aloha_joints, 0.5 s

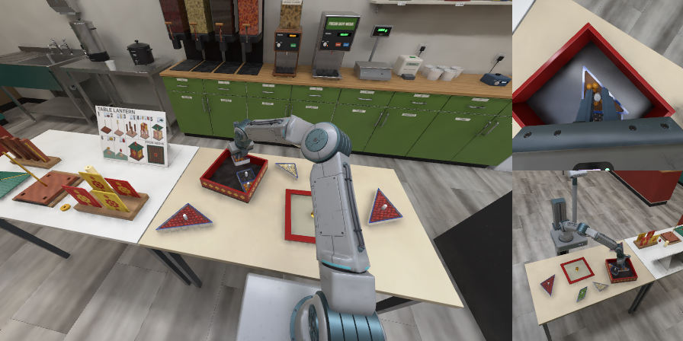R joints -4 56 47 75 -51 42 23, 675 367 974, 33 27 -90, 61 -79 -1, 12. Torso joints 552. Base. Camera 4 164 1565, 70 12 -71, 17 -99 0
[-0.074, 0.979, 0.813, 1.307, -0.893, 0.732, 0.397, 0.11, 0.552, 0.000, 0.000, 0.000]

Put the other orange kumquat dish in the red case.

[-0.089, 1.016, 0.794, 1.286, -0.898, 0.718, 0.393, 0.00, 0.552, 0.000, 0.000, 0.000]
